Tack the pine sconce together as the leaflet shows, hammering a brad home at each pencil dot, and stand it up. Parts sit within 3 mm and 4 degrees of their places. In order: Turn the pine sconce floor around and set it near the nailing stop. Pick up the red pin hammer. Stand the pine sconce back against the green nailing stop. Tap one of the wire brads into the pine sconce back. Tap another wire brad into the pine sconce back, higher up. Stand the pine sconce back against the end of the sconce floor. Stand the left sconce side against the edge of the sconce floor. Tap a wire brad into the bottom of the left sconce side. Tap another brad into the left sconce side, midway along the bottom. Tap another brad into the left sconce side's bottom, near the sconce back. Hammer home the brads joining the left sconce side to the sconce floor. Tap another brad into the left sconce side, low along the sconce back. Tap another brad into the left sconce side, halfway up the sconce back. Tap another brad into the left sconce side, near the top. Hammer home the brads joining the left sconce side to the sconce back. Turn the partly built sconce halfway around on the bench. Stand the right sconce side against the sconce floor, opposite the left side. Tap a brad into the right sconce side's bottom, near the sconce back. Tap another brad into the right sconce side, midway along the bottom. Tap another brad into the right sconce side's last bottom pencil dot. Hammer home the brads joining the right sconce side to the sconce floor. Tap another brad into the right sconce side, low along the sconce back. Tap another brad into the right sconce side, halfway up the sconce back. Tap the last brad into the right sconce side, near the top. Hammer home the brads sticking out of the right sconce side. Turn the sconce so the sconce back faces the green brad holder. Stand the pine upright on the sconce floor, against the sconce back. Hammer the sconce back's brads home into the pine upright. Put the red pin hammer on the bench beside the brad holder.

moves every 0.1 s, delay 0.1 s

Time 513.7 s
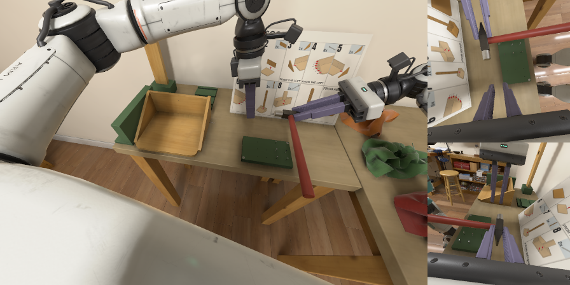C552 R566576336414550514516500599020e611555254 L532577336523597496482500402021e443522323 E520552

R542496492 L542508474497500489500e514513501
R515498497 L532521483498500493500e512514500
L524532491499500496500
L518536495500500498500
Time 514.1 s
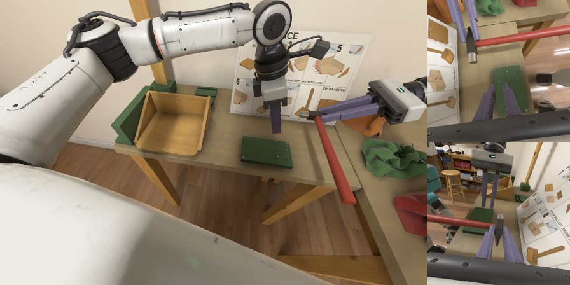C552 R580574334415550514517500599020e613550254 L549582326536593493482500402021e449526323 E520552

L510524498
L502509499
L500501500
hold
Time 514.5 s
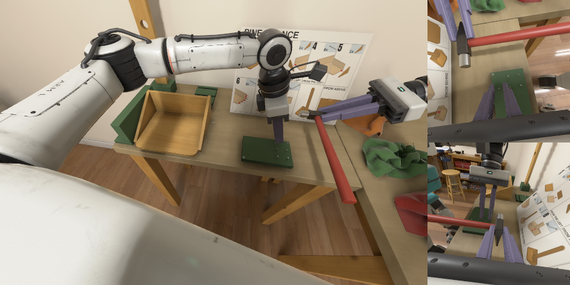C552 R580574334415550514517500599020e613550254 L552591325537593493482500402021e453532323 E520552

R500500500
L500505500
L500512500
L500514500
